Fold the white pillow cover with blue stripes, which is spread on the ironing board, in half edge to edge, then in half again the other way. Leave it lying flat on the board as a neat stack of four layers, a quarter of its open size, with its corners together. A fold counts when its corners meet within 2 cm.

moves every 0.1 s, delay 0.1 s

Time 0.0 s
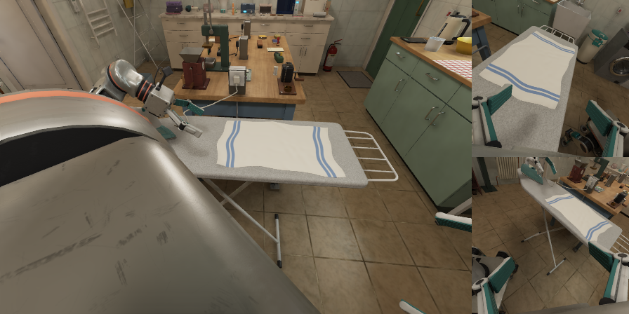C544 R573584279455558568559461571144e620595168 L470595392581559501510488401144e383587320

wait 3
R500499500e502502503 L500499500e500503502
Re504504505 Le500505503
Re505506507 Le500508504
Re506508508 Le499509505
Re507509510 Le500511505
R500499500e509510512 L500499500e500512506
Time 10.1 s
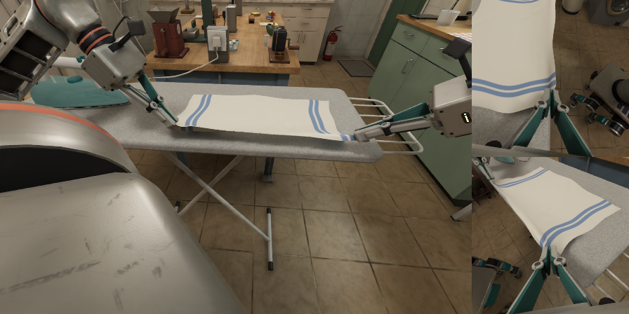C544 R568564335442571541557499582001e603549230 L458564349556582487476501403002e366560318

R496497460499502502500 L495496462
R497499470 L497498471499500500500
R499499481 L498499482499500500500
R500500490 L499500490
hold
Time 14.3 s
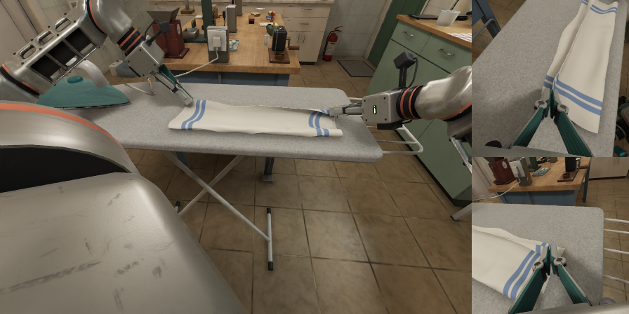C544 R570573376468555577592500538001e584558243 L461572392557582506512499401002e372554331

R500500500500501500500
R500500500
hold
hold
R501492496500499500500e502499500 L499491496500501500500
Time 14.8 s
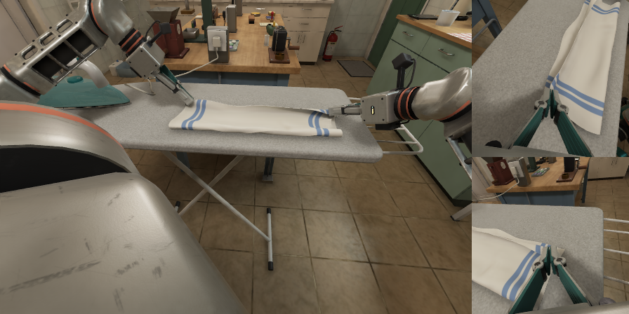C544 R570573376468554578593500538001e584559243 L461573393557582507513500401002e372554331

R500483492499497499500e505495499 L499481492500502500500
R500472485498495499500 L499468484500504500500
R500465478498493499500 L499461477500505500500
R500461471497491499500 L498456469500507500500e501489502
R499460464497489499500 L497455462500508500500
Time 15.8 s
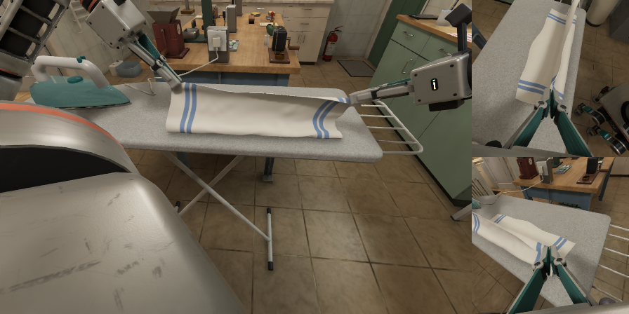C544 R569552352454560566582499558001e599550234 L459548367557582498496501400002e372551331

R496506446496486498500 L495505440499510499500
R498516456497489499500 L496516451
R499521471498492499500 L498522468499504499500
R500519497499497501500e500514498 L500520500499499500500
R501514522501503502500e489508512 L502514530499495500500
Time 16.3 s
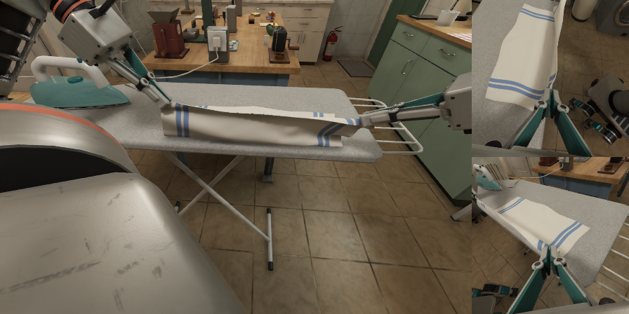C544 R568556337447563557573500568001e607554226 L458552350558581493487501401002e369557324

R502511539502507502500e481505521 L503511552499491501500
R502511546503510502500 L504512560500489501500
R502514545504511502500 L504519560501489501500
R503519544504511502500 L504526558501489501500
R503525544503511502500 L504532556501490500500
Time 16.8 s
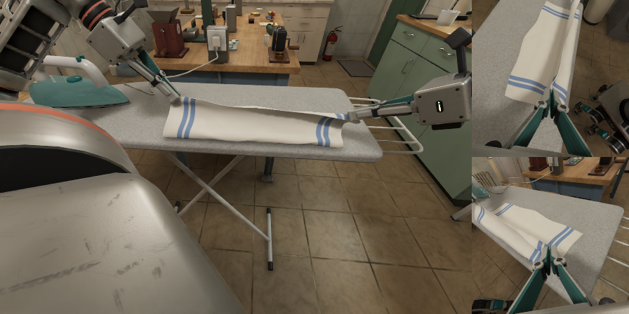C544 R568561351450559563579501561001e600556232 L459557369558582498499499400002e370555327

R503527543503511501500 L503534554501490500500
R503526539502510501500 L503532547501492500500
R503523533502509500500 L502528540501493500500
R503518526502508500500 L502522530501495500500
R502513519 L501516522501496500500
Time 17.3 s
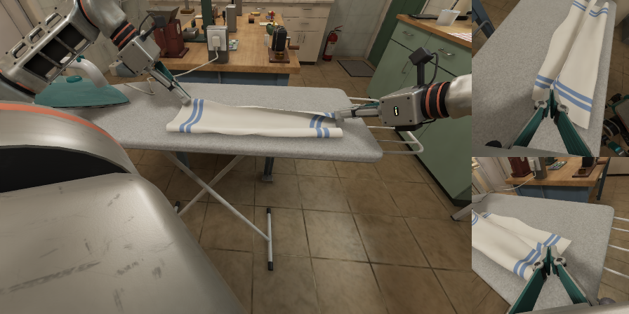C544 R569571368458556571587501550001e589558240 L461570389557582505510499400002e372554330

R501508511501504500500 L500509514
L500505507
R501502502 L500502503
hold
hold
hold
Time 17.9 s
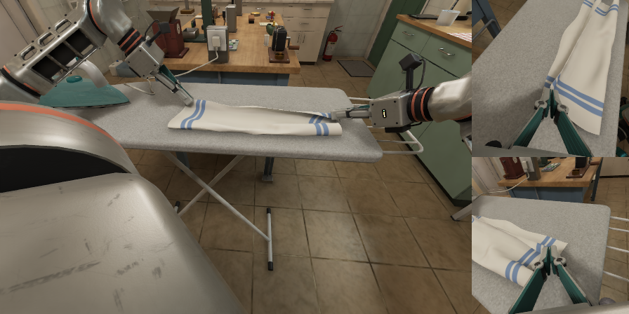C544 R569573371461556573588500547001e587558242 L461572392557582507512500401002e372554331

L499500500500499501526
hold
hold
L500500500500500500500
hold
hold
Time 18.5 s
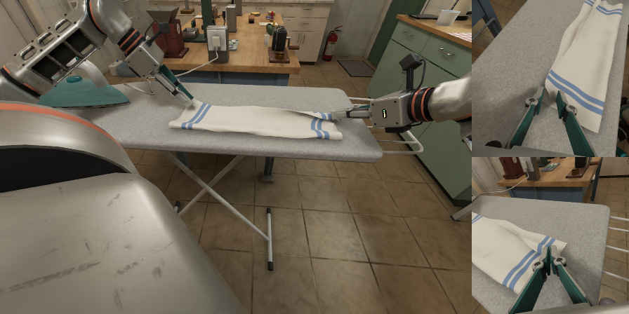C544 R570573371461556573588500547001e587558242 L461572392557582507513500401028e372554331

L500499500500500500504
L500495500
L500490500500500500504
L501481500500499500500
L501474499500497500506
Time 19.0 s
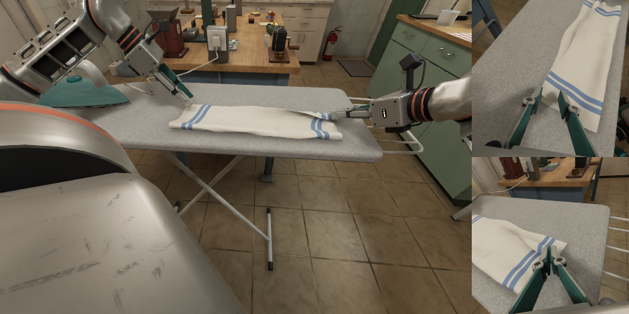C544 R570573371461556573588500547001e587558242 L461571392557582507513500401036e373554331

L506465497500494500500
L513459494500491500506
L527461489500486501500
L542468485500481502500
L553476481500478502500
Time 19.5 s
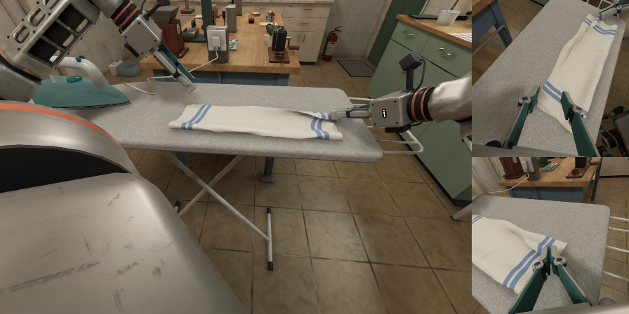C544 R570573371461556573588500547001e587558242 L467556390555582515527500404048e377549337

L560482479499477502500
L562486478499477502500
L563489478499478502500
L563492478499478501500
L563496479499479501500
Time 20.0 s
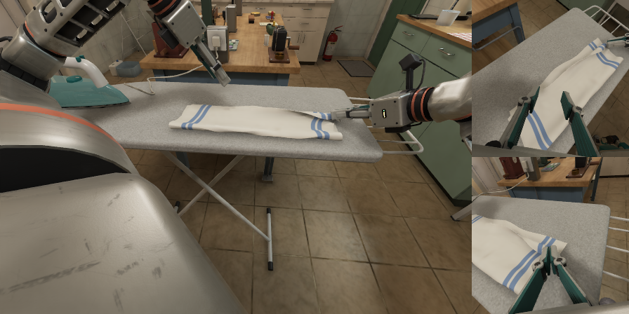C544 R570573371461556573588500547001e587558242 L489550382545584529553501415048e387540348

L563499479498479501500e559459533
Re498500500 L564502480498480501500e567462530
L564505480498481501500
L565507481498482501500
L564509481498483501500
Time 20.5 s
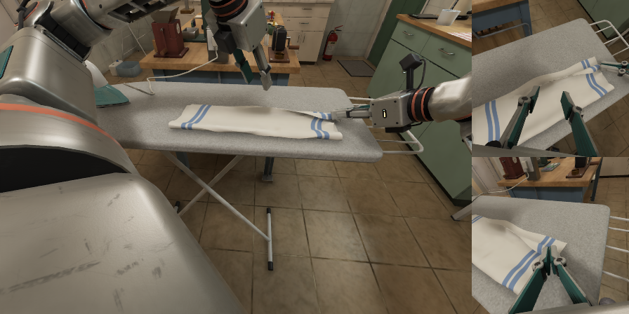C544 R570573371461556573588500547001e587559242 L517551374533586538576500435048e417521362

L565511481498483501500e582476511
L565513482498483501500
L563514482499483500500
L556523487499484500500
L547534492499485500500
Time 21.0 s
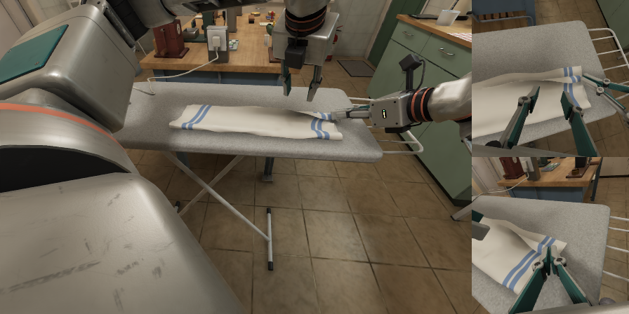C544 R570573371461556573588500547001e587559242 L540555367522588542588500453048e443513365

L532542501499489500500e540507498
L519542507500493500500e521508500
L509536511500497499500e506506501
L503528511e498506502
L501520505
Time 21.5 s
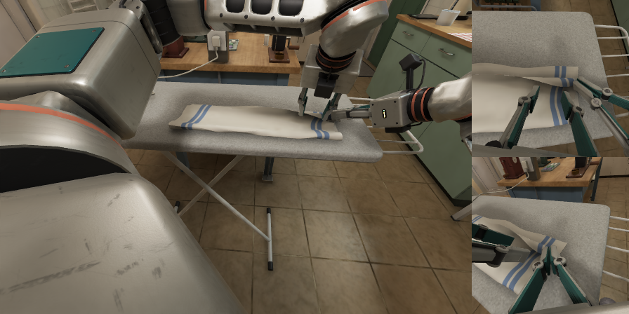C544 R570573371461556573588500547001e587559242 L551571368516588544593500464048e459514364

L499513498
L498507487
L498503480
L497501475
L497500473
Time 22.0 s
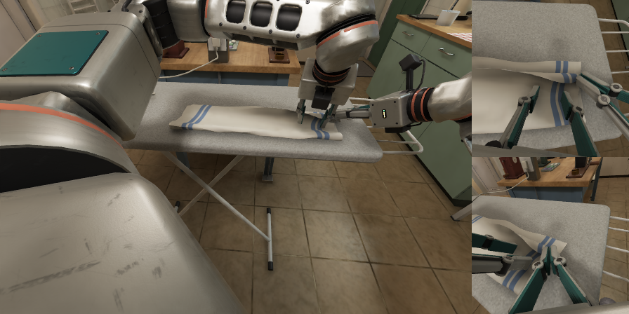C544 R570573371461556573588500547001e587559242 L551574365517588544593500464048e460515364

L497500473
L497500474
L498495478
L499489484
L499478492e502490496
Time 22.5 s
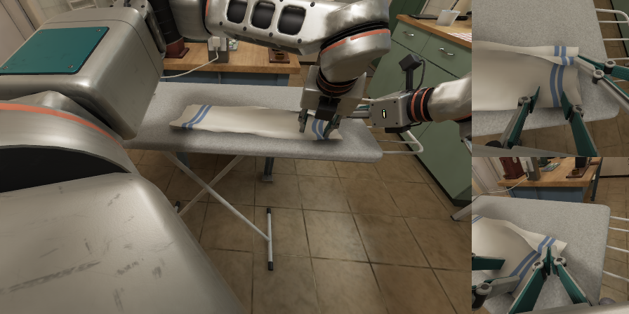C544 R570573371461556573588500547001e587559242 L549574355517588544593500464048e462513363

L500469499
L501462507
R500500500 L501461512
L501470511
L500482507
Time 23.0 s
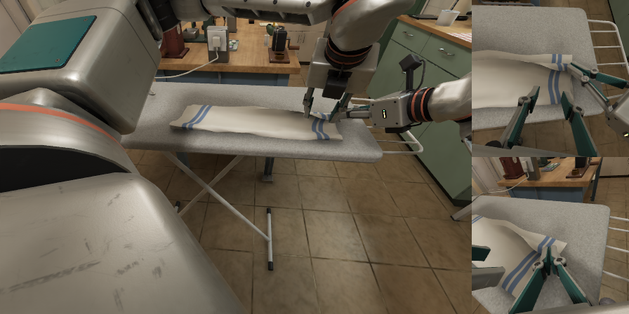C544 R570573371461556573588500547001e587559242 L550561356517588544593500464048e462507361

L500493503
hold
hold
hold
R503499501501499498514
R507500503502498497520
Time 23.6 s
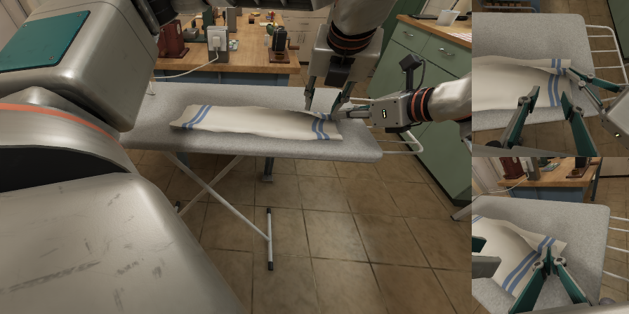C544 R570573371461556573588500547001e587559242 L550558357517588544593500464048e461505361

R509501507504499495500
R509502511505501494500
R508503516505506493500
R508503520504511494500
R507502522503515496500
